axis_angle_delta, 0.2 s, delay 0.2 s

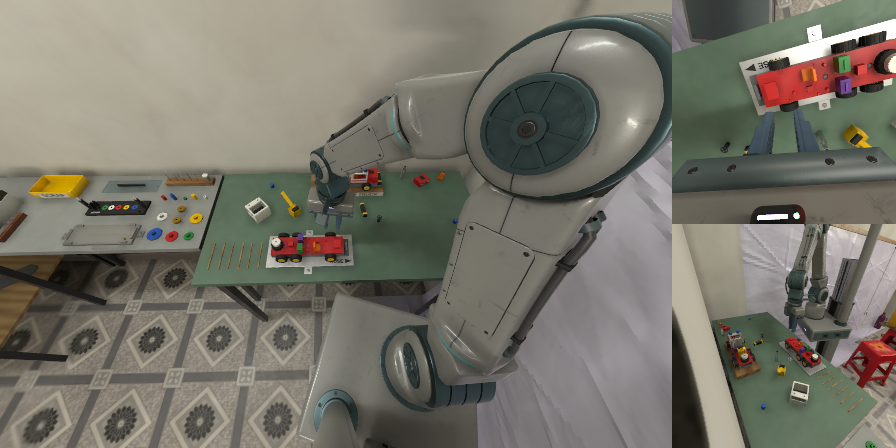R 327 290 130, -1 0 -100, -15 99 0, 23. Base. Camera -10 186 674, 52 14 -84, 28 -96 1

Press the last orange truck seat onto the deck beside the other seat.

position: 9.2 -7.4 0.3; rotation: 0.01 0.10 -0.99 25.5; gripper: 3.4
base: 0.0 0.0 0.0
